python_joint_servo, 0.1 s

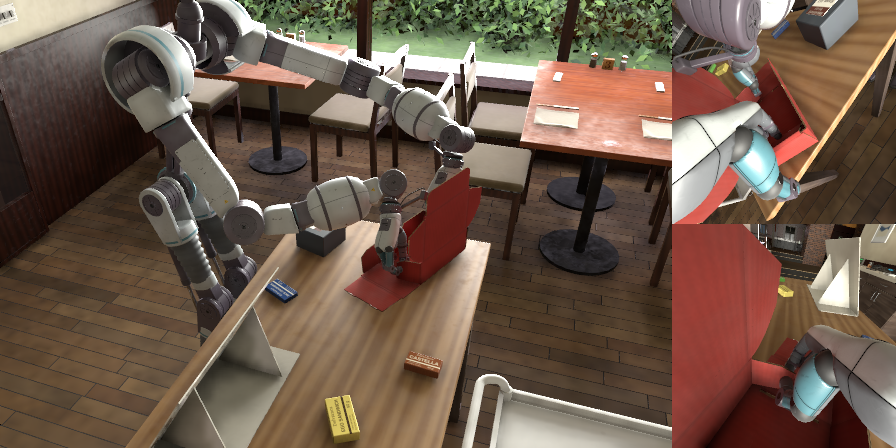R joints 42 4 -34 79 -23 -114 131, 730 -126 31, 36 -9 -93, -24 -97 0, 0, tips 26 50 132, 27 69 134, 9 56 79. L joints 77 29 -77 63 94 -69 -86, 798 133 75, 23 15 -96, 32 92 22, 53, tips 22 -13 154, 21 -117 155, 8 -56 100. Torso joints 550. Base. Camera 1057 -1508 1111, -30 78 -54, 94 35 -1
right.servo_j([0.727, 0.066, -0.599, 1.387, -0.403, -1.984, 2.285])
right.gripper.move(0.000)
right.move_thumb(0.026, 0.050, 0.132)
right.move_index(0.027, 0.069, 0.134)
right.move_middle(0.009, 0.056, 0.079)
left.servo_j([1.353, 0.499, -1.347, 1.098, 1.648, -1.202, -1.500])
left.gripper.move(0.053)
left.move_thumb(0.022, -0.013, 0.154)
left.move_index(0.021, -0.117, 0.155)
left.move_middle(0.008, -0.056, 0.100)
torso.move(0.550)
base.move(0.000, 0.000, 0.000)

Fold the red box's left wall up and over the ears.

right.servo_j([0.723, 0.064, -0.594, 1.373, -0.397, -1.973, 2.291])
right.move_thumb(0.029, 0.068, 0.122)
right.move_index(0.032, 0.051, 0.123)
right.move_middle(0.009, 0.055, 0.079)
left.servo_j([1.349, 0.489, -1.350, 1.094, 1.643, -1.203, -1.493])
left.gripper.move(0.052)
left.move_index(0.021, -0.115, 0.155)
left.move_middle(0.008, -0.055, 0.094)
base.move(0.000, 0.000, 0.001)
